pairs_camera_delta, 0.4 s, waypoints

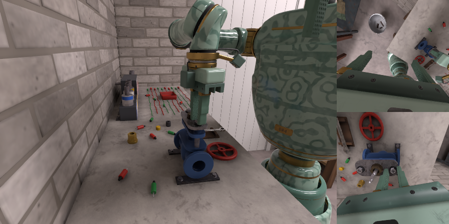R 73 13 432, 0 94 35, 37 33 -87, 23. L 198 -81 155, 0 94 35, -48 -31 82, 110. Base. Camera 334, 0 -94 -35

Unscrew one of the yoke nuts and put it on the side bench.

R: position x=+0 y=+0 z=-1 rotation rx=-0.4 ry=+52.0 rz=+19.4 | L: position x=+0 y=+0 z=+0 | base forward=+0 left=+0 turn_left=+0.0
